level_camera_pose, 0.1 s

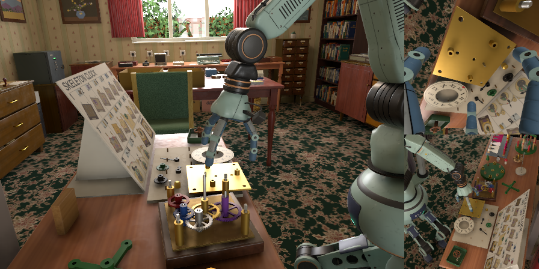R 43 270 642, -20 98 -2, -98 -20 -7, 135, tips 0 -76 147, 65 38 147, -65 38 147. Base. Camera 360, -1 33 94, 100 2 0
R511568410480598498402480493135t500500500i500500500m500500500 B500500500

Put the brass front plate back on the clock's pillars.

R511570411479598498403479490136
